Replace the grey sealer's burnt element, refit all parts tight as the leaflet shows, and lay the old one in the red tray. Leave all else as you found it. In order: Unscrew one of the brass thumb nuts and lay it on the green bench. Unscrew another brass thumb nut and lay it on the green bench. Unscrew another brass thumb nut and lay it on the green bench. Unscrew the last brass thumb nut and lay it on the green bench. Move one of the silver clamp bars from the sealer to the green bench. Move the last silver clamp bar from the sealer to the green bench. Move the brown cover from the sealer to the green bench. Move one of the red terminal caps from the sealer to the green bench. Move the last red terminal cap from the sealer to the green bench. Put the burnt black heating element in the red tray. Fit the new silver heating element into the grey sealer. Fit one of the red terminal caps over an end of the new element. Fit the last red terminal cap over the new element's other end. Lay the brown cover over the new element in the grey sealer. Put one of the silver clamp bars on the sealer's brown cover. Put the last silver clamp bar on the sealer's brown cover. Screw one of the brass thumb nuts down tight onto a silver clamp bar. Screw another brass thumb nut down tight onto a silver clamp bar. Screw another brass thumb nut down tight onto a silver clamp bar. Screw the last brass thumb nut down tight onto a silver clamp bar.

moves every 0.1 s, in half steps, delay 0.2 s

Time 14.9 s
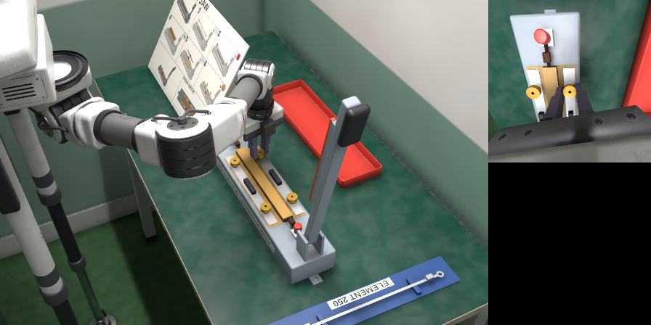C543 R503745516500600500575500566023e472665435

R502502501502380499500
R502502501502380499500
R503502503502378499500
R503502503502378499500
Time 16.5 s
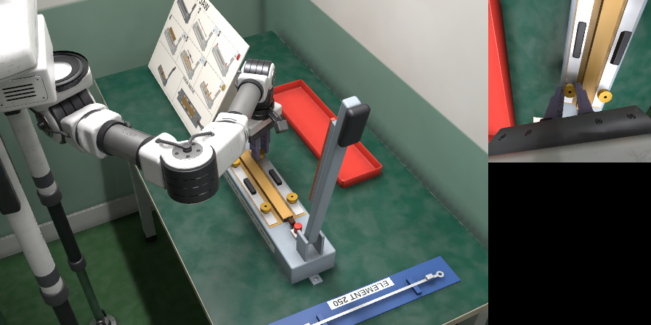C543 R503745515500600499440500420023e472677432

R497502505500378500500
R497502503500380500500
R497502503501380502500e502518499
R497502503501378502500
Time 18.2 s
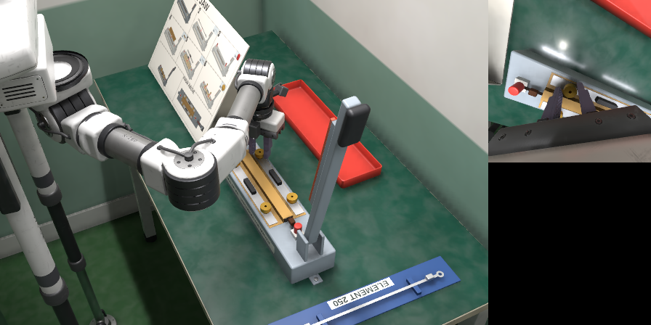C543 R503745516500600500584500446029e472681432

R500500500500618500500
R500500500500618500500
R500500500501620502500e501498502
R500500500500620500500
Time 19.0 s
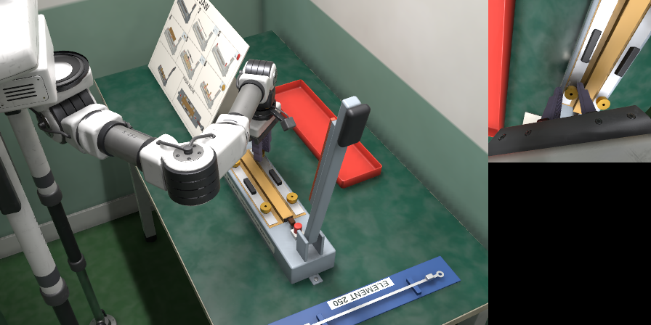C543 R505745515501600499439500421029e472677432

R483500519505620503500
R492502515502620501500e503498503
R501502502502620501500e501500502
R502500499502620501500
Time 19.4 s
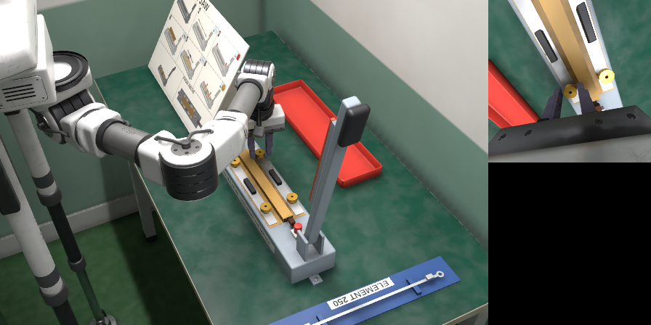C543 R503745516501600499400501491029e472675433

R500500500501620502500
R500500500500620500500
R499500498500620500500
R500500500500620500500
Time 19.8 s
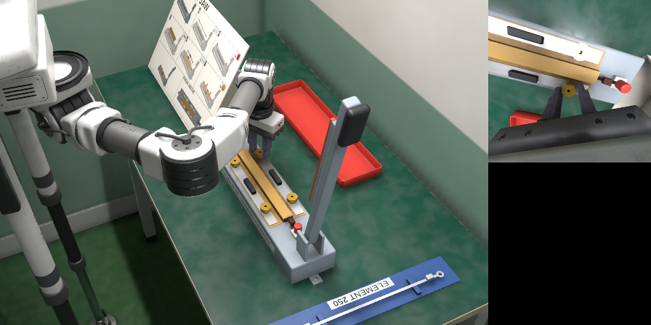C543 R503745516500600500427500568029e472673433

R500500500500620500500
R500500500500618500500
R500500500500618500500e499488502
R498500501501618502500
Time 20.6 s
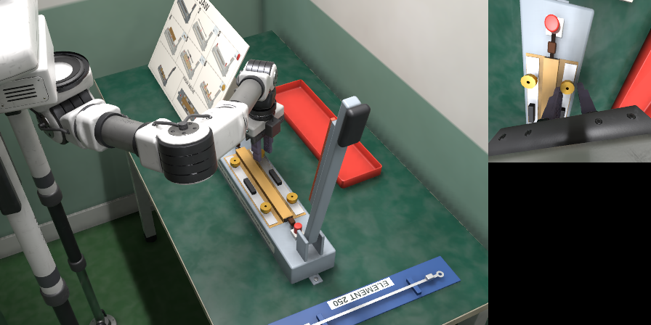C543 R504745515501600499575500566029e471666434

R500500500502580501500
R501500502500540500500e499498498
R500500500500514500500
hold
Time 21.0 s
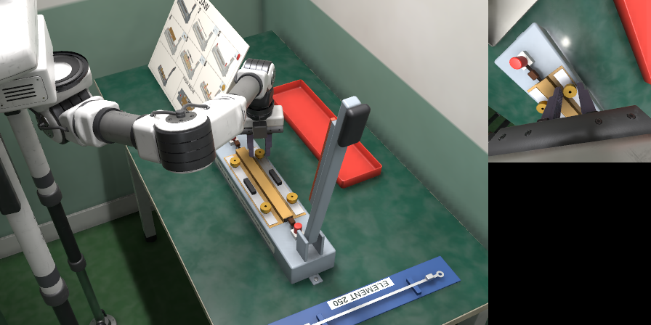C543 R503745516500600500600500499029e471662436

hold
hold
hold
R499500498500454500500
R499500498500406500500
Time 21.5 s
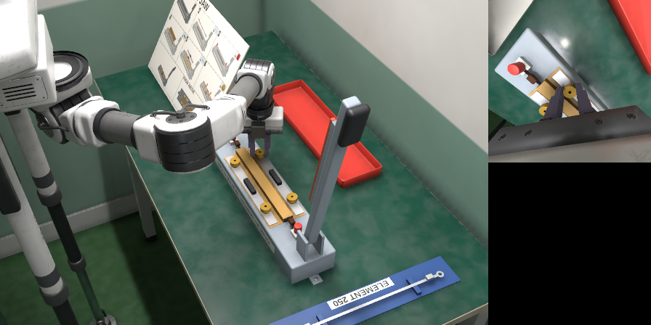C543 R503745516500600500600500493024e471663436

R500500500500382500500
R500500500500380500500
R502500499500382500500
R502500499499382498500
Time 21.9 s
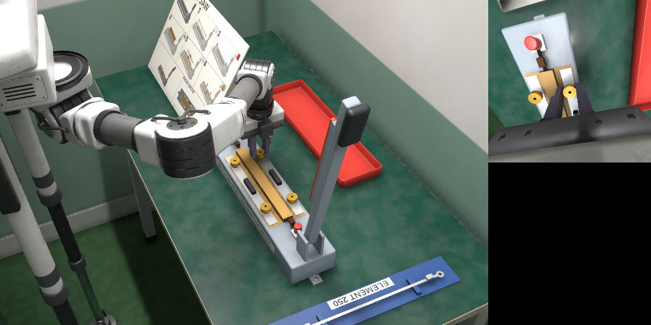C543 R503745516500600500585500552024e471665435

R502500499499380498500e503524495
R502500501499380498500
R502502501499380498500
R503502503501380498500
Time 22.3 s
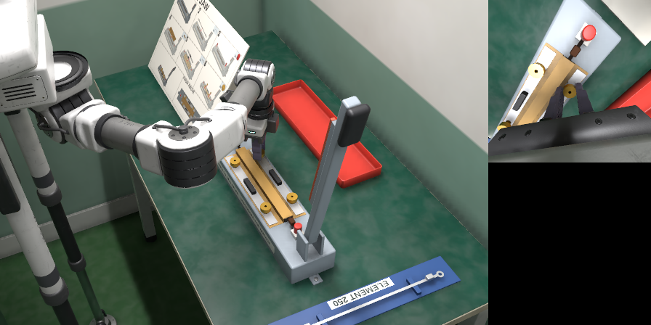C543 R502745516499600500519500598024e472669434

R503502503501380498500
R503502503501382498500
R504502505501380498500
R504502505502380499500
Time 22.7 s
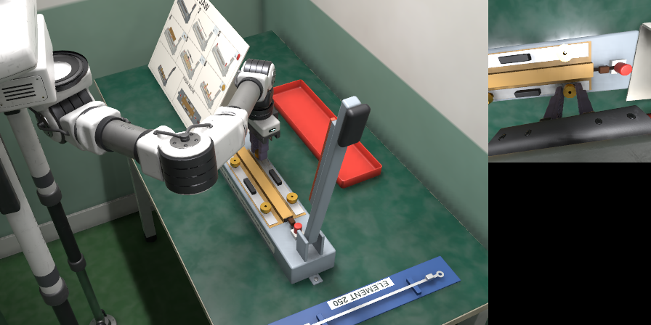C543 R503745515499600500440500580024e472672433

R504502505502380499500
R502502506502380499500e501520496
R502502506502380499500
R500502506502380499500
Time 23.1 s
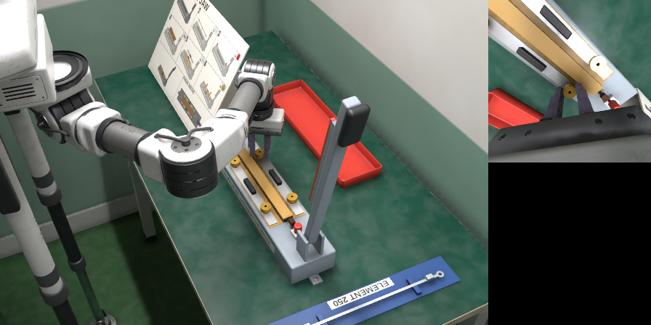C543 R503745515500600499400500509024e472674433

R500502506502380499500
R500502506502380499500
R500502506502380499500
R498502507502380501500
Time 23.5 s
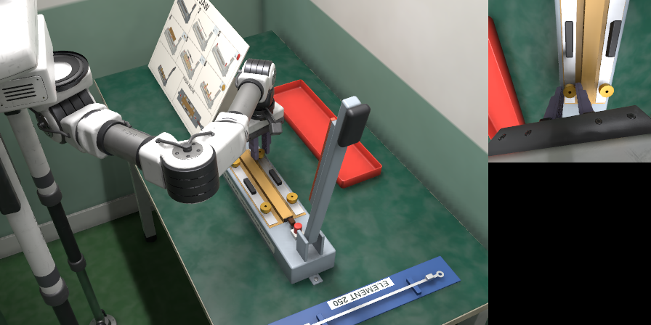C543 R503745515500600499427499432024e472677432

R497502505502380501500
R497502505502380501500
R497502505502380501500
R497502503502380501500e499516496
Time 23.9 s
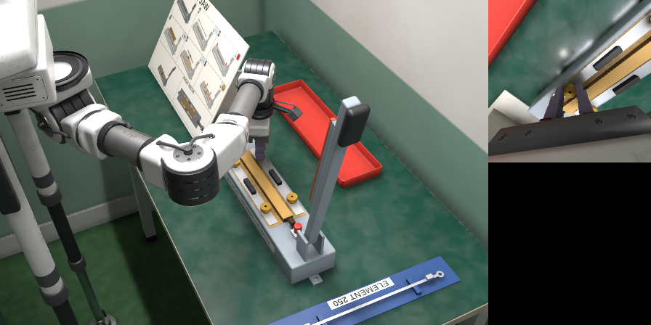C543 R503745516500600499502499400024e472678432

R499502502502380501500
R499502502501388502510
R499502502501422502506
R498502501501460502500
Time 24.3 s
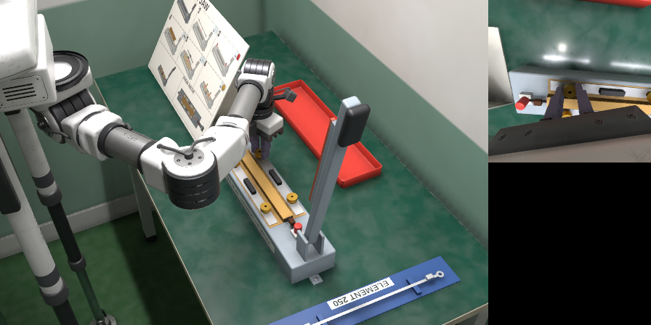C543 R503745516501600500575499434024e472680432

R500502500502486501500
hold
R500500500500500500500
hold
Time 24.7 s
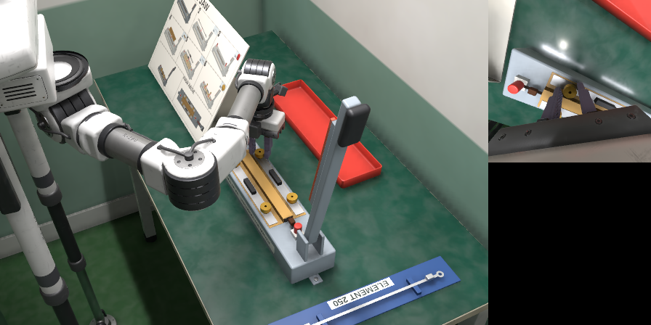C543 R503745516500600500590500457030e472681432

hold
hold
R500500500500546500500
R501500502500592500500
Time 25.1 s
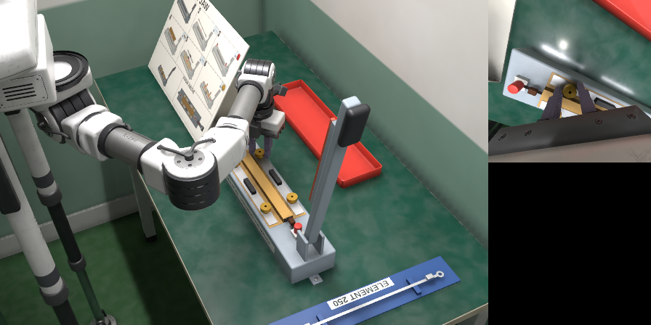C543 R503745516500600500590500457030e472681432

R501500502500618500500e499496498
R500500500500620500500
R500500500501620502500
R500500500501618502500
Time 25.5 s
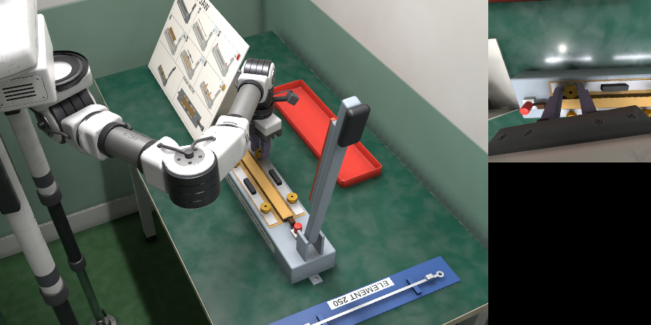C543 R503745516500600500549500413030e473680432

R500500500500618500500
R500500500500620500500
R500500500500620500500e500496500
R494500502501620502500
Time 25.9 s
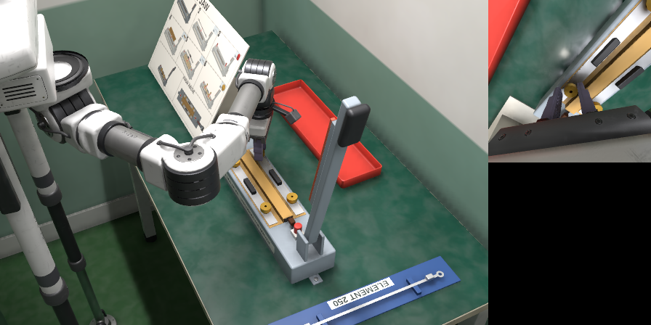C543 R504745516500600500468500405030e473678432

R488500508503620503500
R485500513505620503500
R484500517505620503500
R492500515502620501500
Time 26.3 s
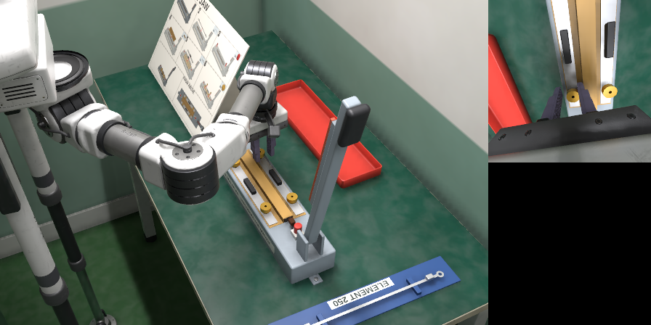C543 R505745513501600498408501460029e472676432

R501500502501622502500
R501500498502622501500
R500500500502620499500
R498500501500620500500
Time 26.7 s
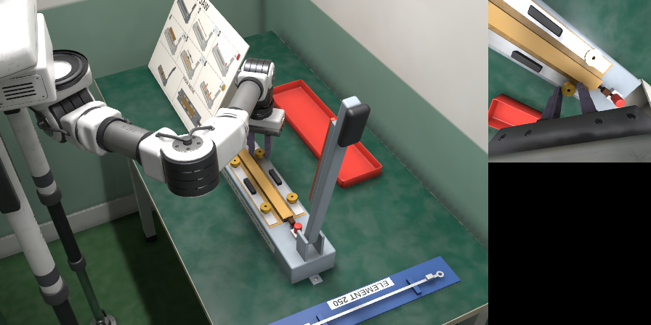C543 R503745516500600500409500541030e472674433

R500500500501620502500
R500500500501620502500e498492501
R499500498500618500500
R500500500500618500500
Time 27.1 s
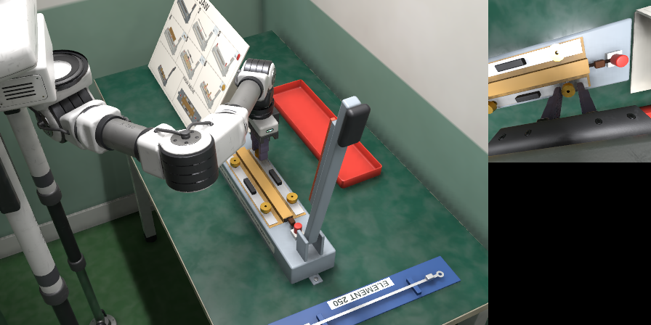C543 R503745516500600500470500595030e472671433

R500498500500620500500
R500500500501620502500
R500500500501620502500
R500500500500618500500e499486504
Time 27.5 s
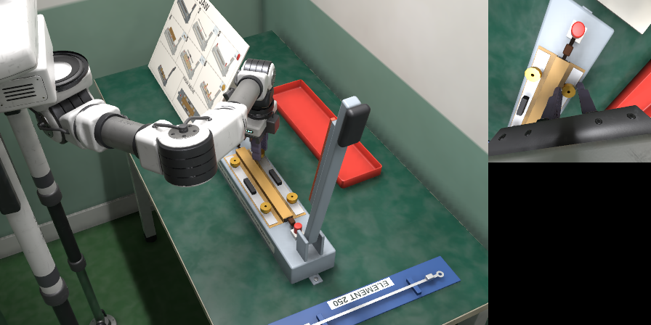C543 R503745516500600500551500586030e472669434

R500500500500618500500
R500500500501612502489
R500500500501580502500
R500500500500542500500
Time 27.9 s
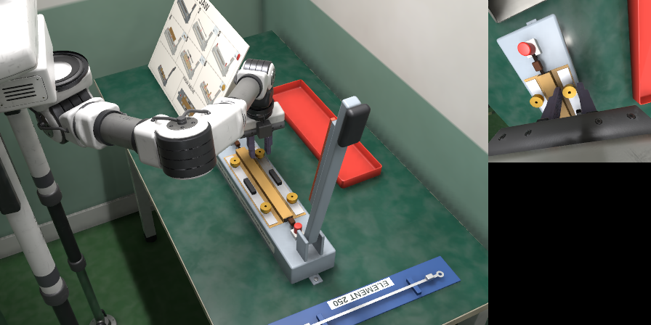C543 R503745516500600500598500521030e471665435

R500500500
hold
hold
hold
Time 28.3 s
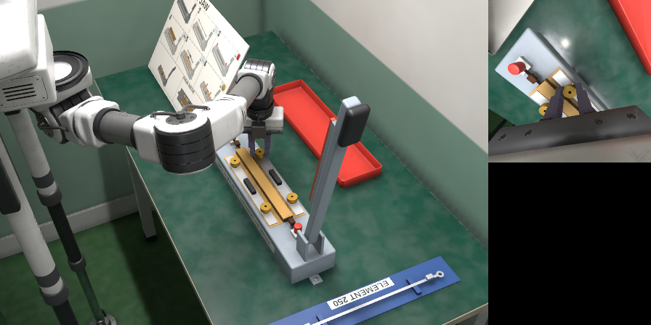C543 R503745516500600500600500493024e471663435

hold
R500500500500458500500
R500500500499414498500
R500500500499390498500
R502500499499388498500
R502500499499388498500e503522495
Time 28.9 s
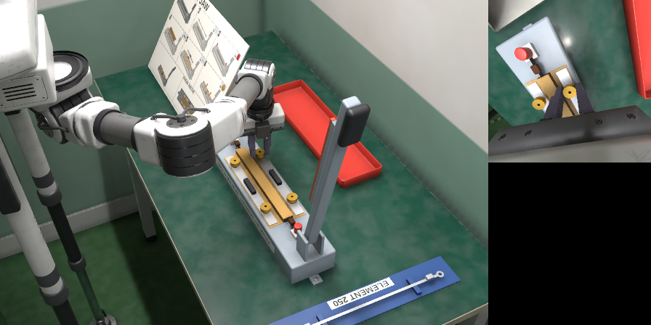C543 R503745516500600500595500531024e471664435

R502500501499388498500
R502500501501388498500
R502500501501386498500
R504500501501386498500
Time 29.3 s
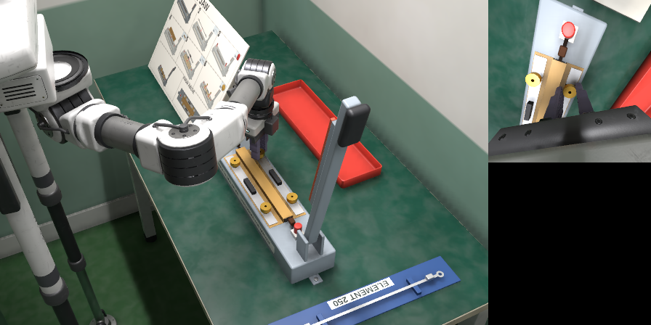C543 R503745516499600500546501589024e472668434

R505500503501388498500
R505500503501388498500
R505500503501388498500
R504500505502388499500e500518494
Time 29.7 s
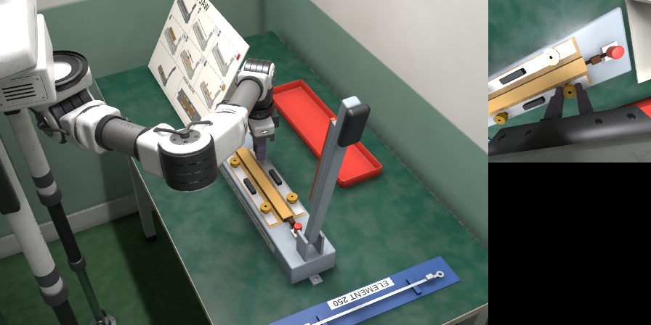C543 R503745515499600499469501595024e472671433

R504500505504388499500
R504500505504386499500
R504500505504386499500
R502500508504388499500
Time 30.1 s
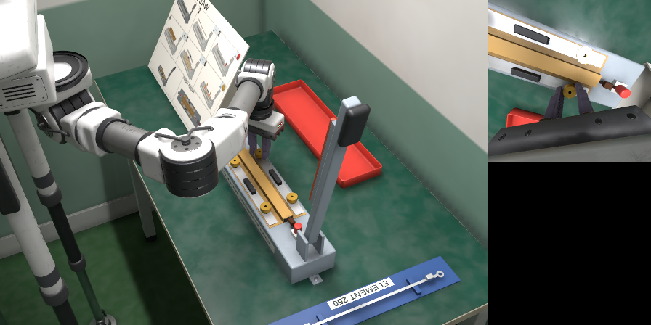C543 R503745515500600499411500545024e472674433

R502500508502388499500
R502500508502388501500
R502500506502386501500
R500500506502386501500
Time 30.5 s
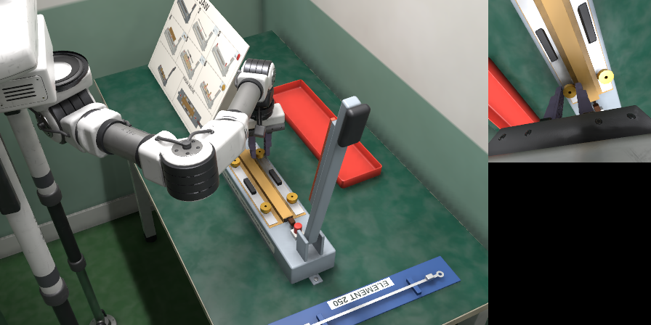C543 R503745515500600499405500468024e472676433

R500500506502388501500e502518499
R500500506502388501500
R500500506502388501500
R499500504501386502500
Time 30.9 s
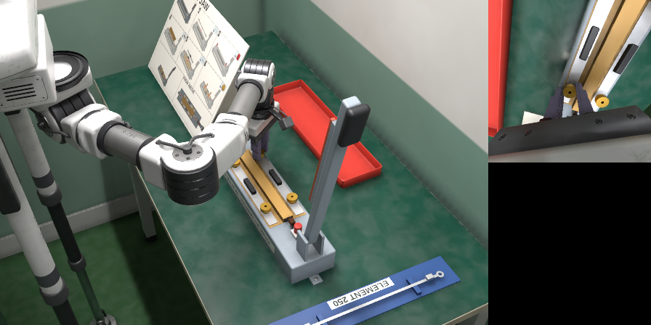C543 R503745515501600499455500411024e472678432

R499498504501386502500
R499498504500388500500
R499496504500388500500
R499496502500388500500
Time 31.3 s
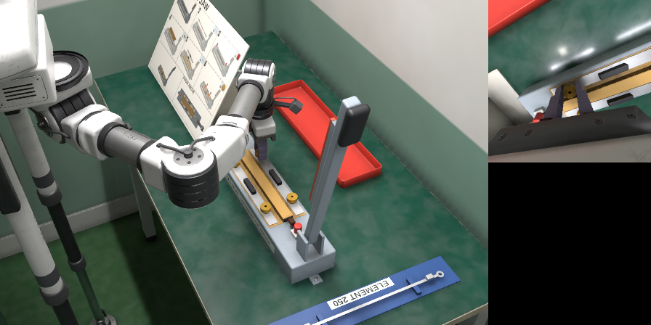C543 R503745516500600500533500405024e472680432

R499496502500394500500
R500498500500432500500
R500500500500472500500
Re499512496
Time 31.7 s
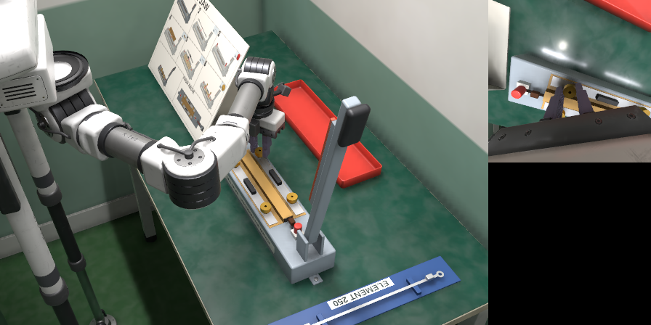C543 R503744516500600500588500453024e473680432

hold
hold
R500488500500506500500
R502478501500518500500
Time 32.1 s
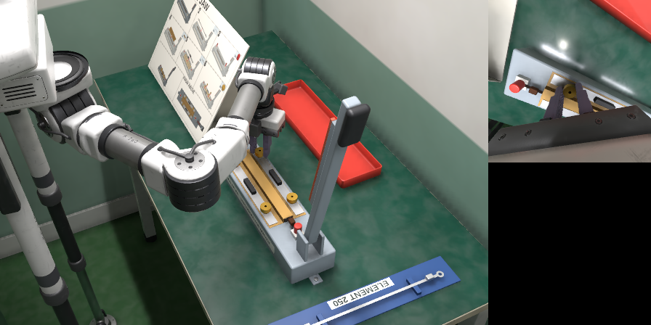C543 R503744516500600500590500457024e473682432

R507470502500552500500
R512470507500586500500
R524478512500606500500
R534488517501612502500
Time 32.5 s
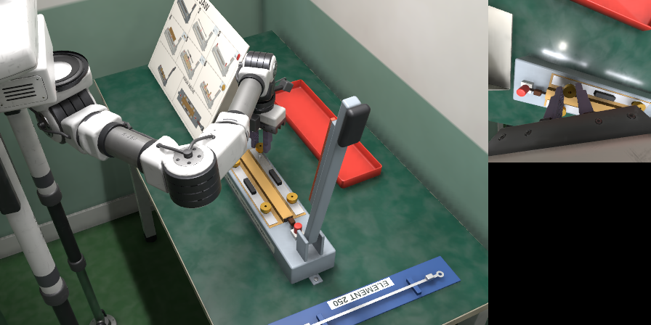C543 R504740516500600500577500437024e473680432

R538500518501614502500
R536508517500612500500
R531516514499612498500
R526522511499612498500
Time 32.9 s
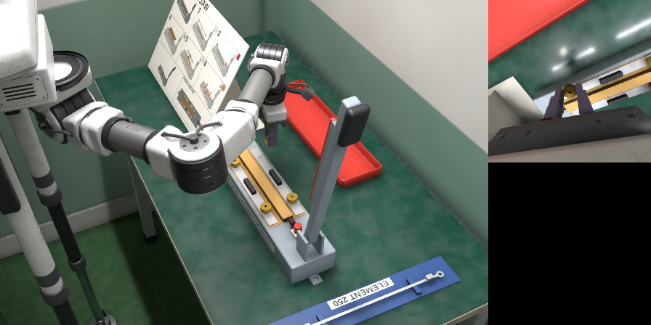C543 R511738520499600500510500400024e476676437

R517530510500612500500
R510538506500612500500
R505544503500614500500
R502548499500614500500
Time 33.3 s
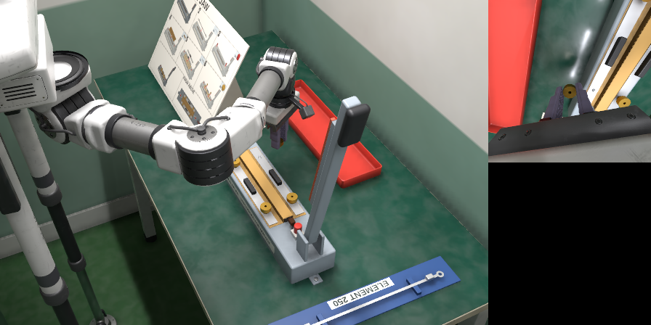C543 R515743522500600500437499423024e478675441

R499550498502612499500
R499550498500612500500
R500546500500606500500
R501542502500594500500
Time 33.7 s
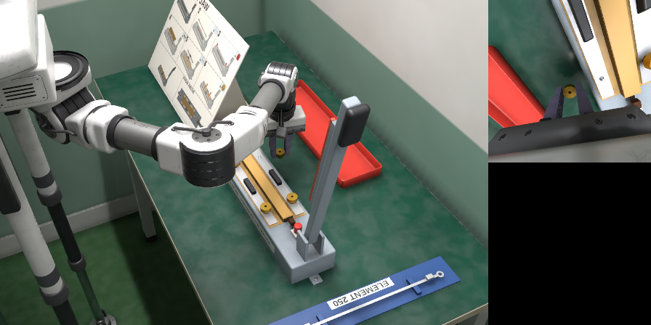C543 R516753522500600500400500490024e479677442

R498532501500562500500
R498522501500530500500
R500512500500510500500
hold
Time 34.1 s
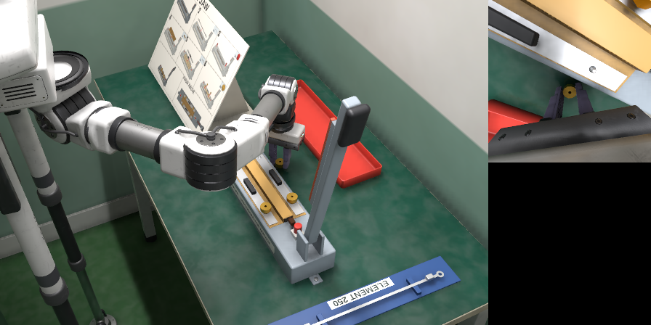C543 R516761522499600500411499545024e480681443

hold
R500504500500500500510
R500502500500500500509
hold
hold
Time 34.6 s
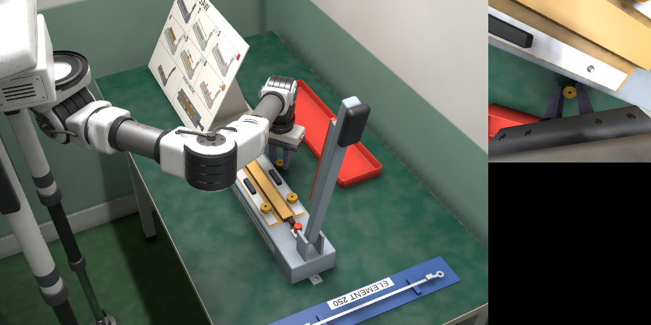C543 R516761522500600500412500547024e480681443

hold
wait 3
R500488500500502500500
R500474500500512500500
R500454500500544500500e494480493
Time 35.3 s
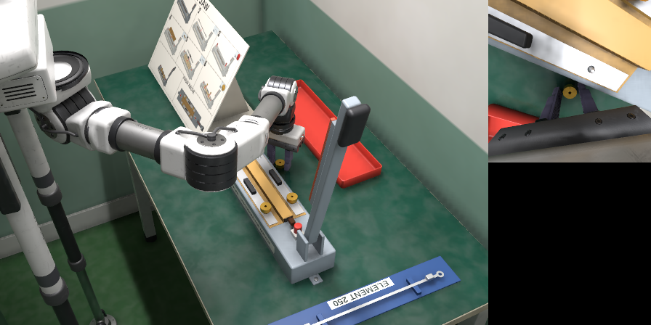C543 R516762522500600500412500547033e480681443

R500438500500576500500e492468494
R501428496500598500500e490460494
R502428491500606500500
R503438481501610502500
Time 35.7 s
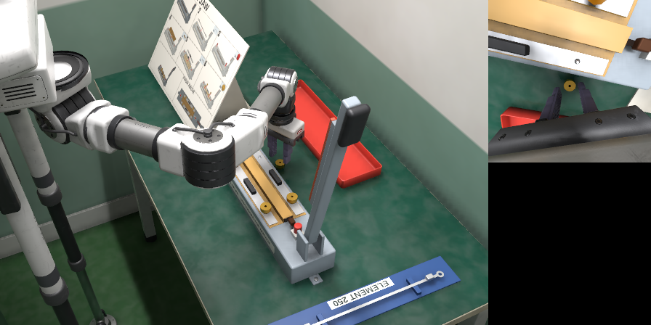C543 R516753522500600500428500570033e479677442

R505452465501612502500
R506470448501612502500
R508486433500612500500
R507496423498612501500
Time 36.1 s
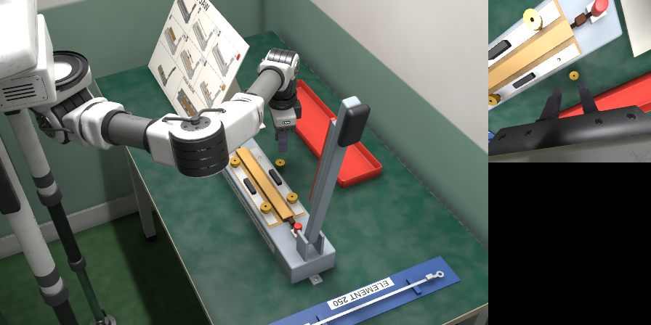C543 R516741518500600500496500600033e476668439

R508500419498612501500
R508500419501610502500
R510500418500610500500
R510500418500612500500e458484468
